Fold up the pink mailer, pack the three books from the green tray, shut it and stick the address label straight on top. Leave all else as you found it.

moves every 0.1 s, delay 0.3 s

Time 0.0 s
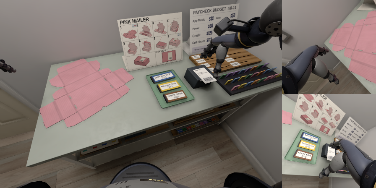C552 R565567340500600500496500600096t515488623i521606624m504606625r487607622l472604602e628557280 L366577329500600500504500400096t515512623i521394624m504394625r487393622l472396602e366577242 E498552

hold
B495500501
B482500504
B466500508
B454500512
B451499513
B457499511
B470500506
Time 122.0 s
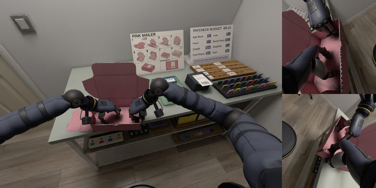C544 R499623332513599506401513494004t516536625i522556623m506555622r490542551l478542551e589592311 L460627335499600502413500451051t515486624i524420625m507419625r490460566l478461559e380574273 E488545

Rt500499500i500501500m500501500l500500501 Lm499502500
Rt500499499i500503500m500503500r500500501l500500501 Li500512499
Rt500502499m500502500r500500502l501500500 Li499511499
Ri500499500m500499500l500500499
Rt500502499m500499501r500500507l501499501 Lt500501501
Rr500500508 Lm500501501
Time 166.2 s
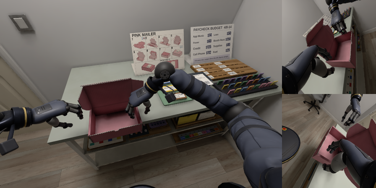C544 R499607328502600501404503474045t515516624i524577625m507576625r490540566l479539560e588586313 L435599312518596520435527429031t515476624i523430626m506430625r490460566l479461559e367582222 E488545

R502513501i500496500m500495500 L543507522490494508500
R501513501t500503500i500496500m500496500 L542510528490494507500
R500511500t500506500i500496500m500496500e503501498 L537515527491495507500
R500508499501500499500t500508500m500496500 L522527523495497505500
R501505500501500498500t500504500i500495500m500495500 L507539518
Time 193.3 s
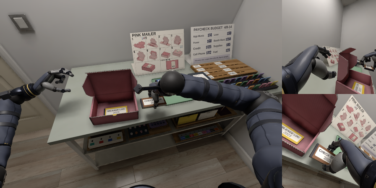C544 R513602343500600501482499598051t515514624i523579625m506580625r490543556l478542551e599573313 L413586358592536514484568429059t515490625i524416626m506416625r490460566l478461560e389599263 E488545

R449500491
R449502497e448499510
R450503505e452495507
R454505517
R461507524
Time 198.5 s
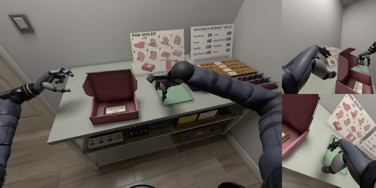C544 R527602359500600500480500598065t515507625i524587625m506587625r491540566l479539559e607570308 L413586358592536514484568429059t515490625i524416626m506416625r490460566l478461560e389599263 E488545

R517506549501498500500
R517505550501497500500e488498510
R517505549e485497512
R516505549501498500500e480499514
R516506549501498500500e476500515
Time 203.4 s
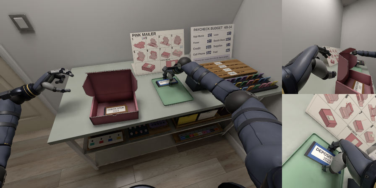C544 R547626412500600500472500596053t515510624i524578626m506578625r490540559l479540553e589576317 L413586358592536514484568429059t515490625i524416626m506416625r490460566l478461560e389599263 E488545

R489470470500501500500r499501499l500501499
R485481460499502500500
R483490453499503500500
R482493451r500502499
R481493451500502500500
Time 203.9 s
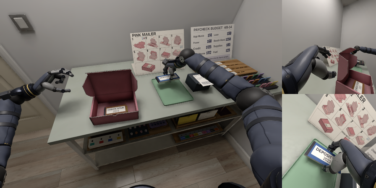C544 R544611403500600501473499596052t515510624i524578626m506578625r490541557l479541552e596571315 L413586358592536514484568429059t515490625i524416626m506416625r490460566l478461560e389599263 E488545

R481493451499503500500
R481493450499503500500e510497493
R481494450499502500500e506496496
R482493451499502500500
R481493451499502500500
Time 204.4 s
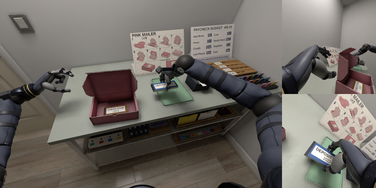C544 R534607377500600501478499597052t515510624i524578626m506578625r490543556l478541551e606571308 L413586358592536514484568429059t515490625i524416626m506416625r490460566l478461560e389599263 E488545

R478493453499502500500
R473494455499502500500
R466496464
R456498475499501500500e459506526
R450499484e450505528
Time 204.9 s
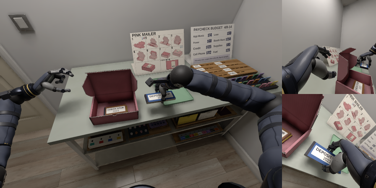C544 R523603351500600501482499598052t515510624i523578626m506578625r490543556l478541551e607571307 L413586358592536514484568429059t515490625i524416626m506416625r490460566l478461560e389599263 E488545

R448500489e446505525
R448501490e445504521
R448500490
R448501494
R449502500
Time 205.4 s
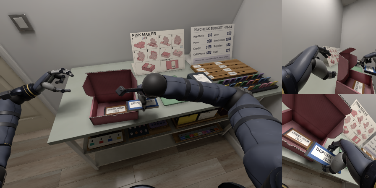C545 R499603340500600500483500599052t515510624i523578626m506578625r490543556l478541551e585574319 L413586358592536514484568429059t515490625i524416626m506416625r490460566l478461560e389599262 E488545

R451504510
R455506522
R468506522
R486503512
hold
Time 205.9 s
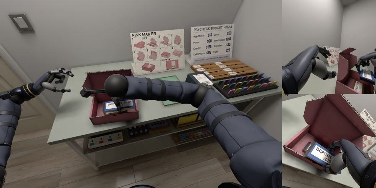C544 R472604341500600500483500599052t515510624i523578626m506578625r490543556l478541551e557575325 L413586358592536514484568429059t515490625i524416626m506416625r490460566l478461560e389599263 E488545

hold
hold
hold
R499520502e503506498
R499538503e504514496
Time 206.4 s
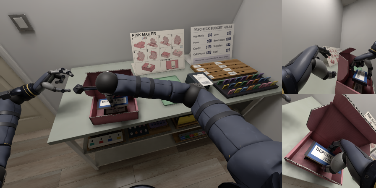C544 R466605346500600500483500599052t515510624i523578626m506578625r490543556l478541551e549575325 L413586358592536514484568429059t515490625i524416626m506416625r490460566l478461560e389599263 E488545

R501537503
R501525501t500517498i500492499m500492498
R500512500t500506500i500497500m500497500
Rt500499500i500501500m500501500
R500500500t500498500i500502500m500502500
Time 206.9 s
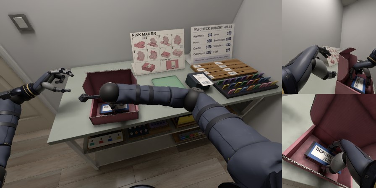C545 R466618347500600500483500599053t515510624i524578626m506578625r490543556l478541551e551579324 L413586358592536514484568429059t515490625i524416626m506416625r490460566l478461560e389599262 E488545

Rt500497500i500503500m500503500
Rt500496500i500504500m500504500
Rt500495500i500508500m500507500r500498504l500499502
Rt500499500i500506500r500499503l500498505
Rr500498507l500499504
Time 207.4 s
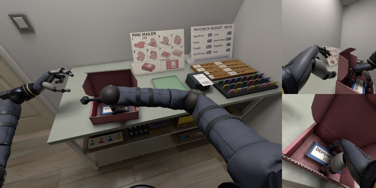C544 R466620347500600500483500599058t515508624i524580626m506581626r490543556l478541551e551581323 L413585358592536514484568429059t515490625i524416626m506416625r490460566l478461560e389599263 E488545

hold
Rr500500504l500500502
Rt500501500r500500502
Rr500500502
Rl501500502
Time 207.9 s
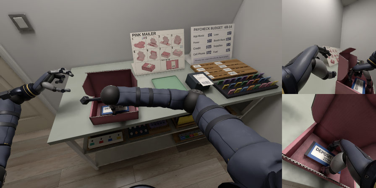C544 R466620347500600500483500599067t515505624i524587626m506587626r490540563l478540556e551581323 L413585358592536514484568429059t515490625i524416626m506416625r490460566l478461560e389599263 E488545

hold
R501496500t500504500i500498500m500497500r500500501l501499502
R501477499i500497500
R504458496
R516458485t500505500m500497500
R530470476t500501500m500499500e523487504
R541481479
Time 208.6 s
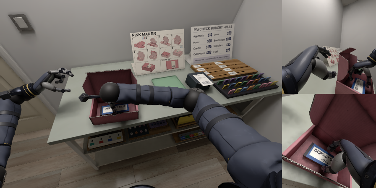C545 R466614346500600500483500599061t515509624i524585626m506585626r490540566l479539559e551579324 L413586358592536514484568429059t515490625i524416626m506416625r490460566l478461560e389599262 E488545

R549489487e545490499
R553496497t500499500e554487495
R554498505e557488490
R555499509e557492484
R555498510
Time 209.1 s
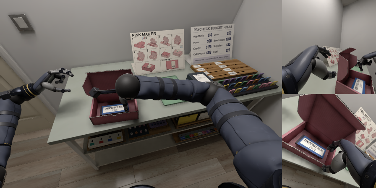C544 R485601338499600501483499599059t515510624i524585626m506584626r490540566l479539559e565573325 L413586358592536514484568429059t515490625i524416626m506416625r490460566l478461560e389599263 E488545

R554498511500499501500
R550498511500498503500
R534496513502495508500
R517494514503492512500
R505493515504491515500
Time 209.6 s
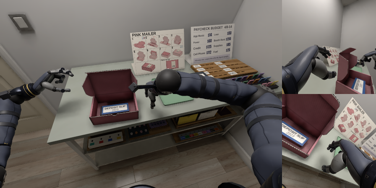C544 R511600342499600500482499598059t515510624i524585626m506584626r490540566l479539559e596569315 L413585358592536514484568429059t515490625i524416626m506416625r490460566l478461560e389599263 E488545

R499493515504491516500
R498494514503490516500
R497494513503490516500
R497494514504491516500
R497495514504491517500
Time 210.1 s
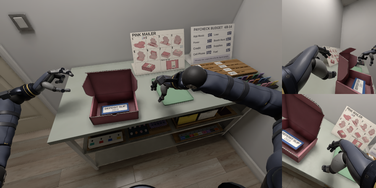C544 R520597351474596504469488594059t515510624i524585626m506584626r490540566l479539559e615568301 L413585358592536514484568429059t515490625i524416626m506416625r490460566l478461560e389599263 E488545

R497495514504490517500
R498494514503490516500
R497494514503490516500
R497495514504491516500
R496495515504491516500
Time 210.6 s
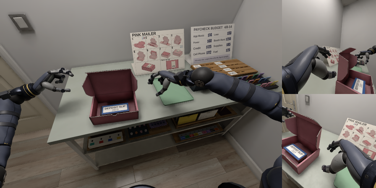C544 R517593358446584502458471586059t515510624i524585626m506584626r490540566l479539559e620569293 L413585358592536514484568429059t515490625i524416626m506416625r490460566l478461560e389599263 E488545

R496495515504491516500
R496495515504490516500
R496495514504490516500
R496495514504490517500
R496495514504490517500
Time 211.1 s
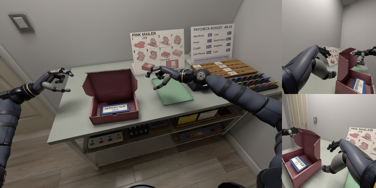C544 R514590365426567497455455577059t515510624i524585626m506584626r490540566l479539559e618576294 L413585358592536514484568429059t515490625i524416626m506416625r490460566l478461560e389599263 E488545

R496495514504490516500
R496496513504491515500
R497498508502495509500
R498499503
hold
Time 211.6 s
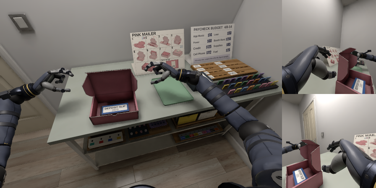C544 R512586373410541484459435564059t515510624i524585626m506584626r490540566l479539559e602595298 L413585358592536514484568429059t515490625i524416626m506416625r490460566l478461560e389599263 E488545

R500500499500500500500
R498500500 L502500501499500500500
R485500502497500499500 L513500507496499500500
R472499502493501498500 L526499512493499500500
R467498500491501497500 L531498511491499500500
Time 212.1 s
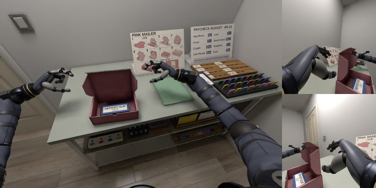C544 R511585375408536482461432562059t515510624i524585626m506584626r490540566l479539559e597599300 L413585358592536514484568429059t515490625i524416626m506416625r490460566l478461560e389599263 E488545

R469497497491501496500 L531497508491499500500
R472496495492502497500 L528496504491498500500e499499498
R475496493493502497500 L526496502492499500500e498498497
R477497494495501498500 L524497502495499500500e499500499
R480498495497500499500 L522499502497499500500
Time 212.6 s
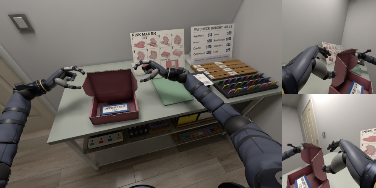C545 R497585374410537478459443571059t515510624i524585626m506584626r490540566l479539559e593597304 L427585362592538510485557419059t515490625i524416626m506416625r490460566l478461560e391600264 E488545

R488500494500500500500 L513500499501500500500
R497500493504500501500 L505500495505501500500
R501502490508499503500t501500500 L502501490509501500500
R502503487512498504500e497516489 L503503487511502500500t500499500
R502504486513498505500t502500500e497518487 L502505486513502499500
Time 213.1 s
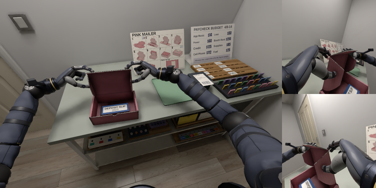C545 R487584371411538477458447574059t514509624i524585626m506584626r490540566l479539559e591594307 L437584363592538509486553417060t515491625i524416626m506416625r490460566l478461560e391600263 E488545

R502504487512498505500 L502505486513502499500
R502505486512498505500 L503504486513502500500
R502504486513497505500 L503504487513503500500
R502506486513497505500 L503506487514503500500t501500499
R502509487513496505500i500499500 L502508487515504500500
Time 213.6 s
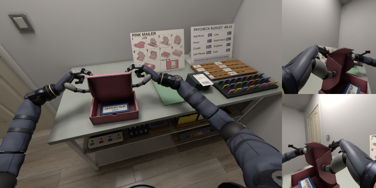C544 R488586365408536482461430560059t516510624i524585626m506584626r490540566l479539559e590602301 L438586356592536514484570430059t515490625i524416626m506416625r490460566l478461560e394607259 E488545

R502510487514496505500t499500500i500498499 L502510486515504500500
R502509488514496504500 L503510488514504500500
R501506492509497503500 L502507492509503500500i500502499
Rt498500500 Li500503499
Ri500498500 L500500500t499500501
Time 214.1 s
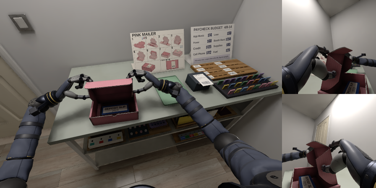C544 R489589358407532484465415540060t516510624i524585626m506584626r490540566l479539559e585612294 L439589350593532517480585451059t516490624i524414626m506416625r490460566l478461560e400613257 E488545

Lt499501501
R500501499501500500500 L500501499501500500500
R501505494506499502500i500498501 L501505495507502500500
R502509488512497503500 L502509490512505501500i500503500
R502512487515495504500e493506495 L502512488515506501500t499500500i499503501
